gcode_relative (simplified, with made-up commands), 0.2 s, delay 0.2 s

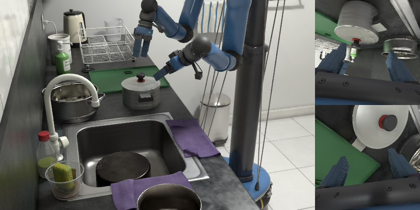R 484 71 1096, 25 18 -95, 55 78 29, 85. L 434 308 1084, 50 -59 -64, 76 65 0, 85. Base. Camera 806 1721 1630, -21 -88 -43, -97 24 -1

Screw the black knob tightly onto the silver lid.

T1 G91 G1 X-3.0 Y-14.1 Z2.8 A0.2 B-2.2 C1.6 S84.5
